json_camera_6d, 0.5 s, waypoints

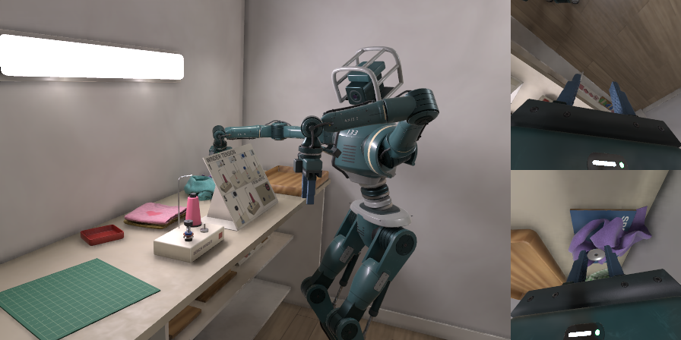R -171 -11 2146, 4 83 56, -98 -7 19, 31. L 155 80 1218, -3 98 22, 11 22 -97, 54. Base. Camera 553, 3 -98 -21
{"right": {"position": [-0.171, -0.011, 2.146], "rotation": [-0.195, 0.557, -0.807, -0.980, -0.074, 0.186], "gripper": 0.031}, "left": {"position": [0.155, 0.080, 1.218], "rotation": [0.994, 0.004, 0.112, 0.108, 0.218, -0.970], "gripper": 0.054}, "base": [0.000, 0.000, 0.000]}

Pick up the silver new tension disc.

{"right": {"position": [-0.089, -0.046, 2.103], "rotation": [0.332, 0.561, -0.758, -0.929, 0.055, -0.367], "gripper": 0.028}, "left": {"position": [0.155, 0.080, 1.218], "rotation": [0.994, 0.005, 0.112, 0.108, 0.218, -0.970], "gripper": 0.054}, "base": [0.000, 0.000, 0.000]}
